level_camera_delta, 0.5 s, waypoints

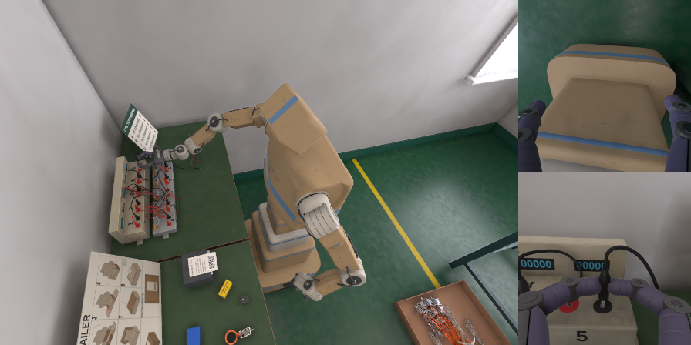R -622 982 808, -96 4 -26, -26 1 96, 4, tips 0 -11 129, 0 10 130. L 238 1388 324, 6 96 26, -93 15 -33, 126, tips 0 75 146, 0 -74 147. Base. Camera 1890, 2 80 61, 100 -2 0

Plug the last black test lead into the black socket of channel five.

R501510500500500500496t500514490i500478484 L500500500500500499500 B500500500
